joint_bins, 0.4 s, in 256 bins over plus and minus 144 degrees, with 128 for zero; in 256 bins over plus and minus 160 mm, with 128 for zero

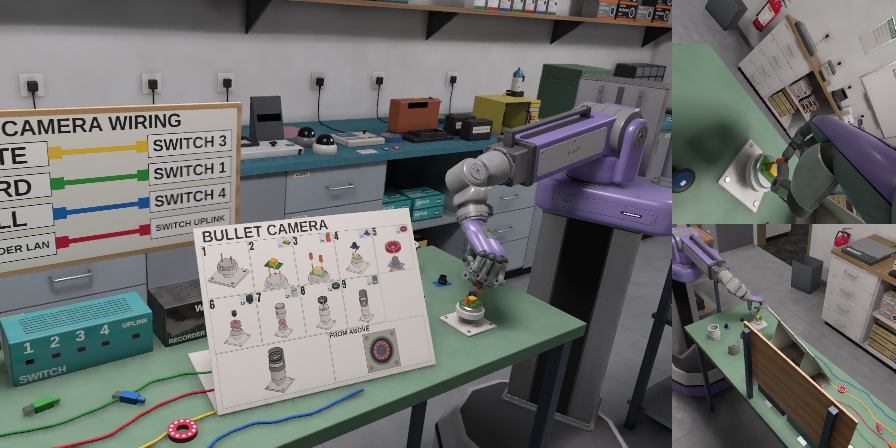R joints 22 82 27 40 -68 -105, 604 -105 77, 28 -12 -95, 41 91 0, 0, tips 18 37 104, 19 56 103, 7 33 76, -8 29 69, -17 30 61. Torso joints 694. Base. Camera 1721 191 604, -82 -46 -35, -51 86 8

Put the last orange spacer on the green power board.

128 128 128 128 128 128 0 128 128 128 128 128 128 128 128 128 128 128 128 128 128 128 128 128 128 128
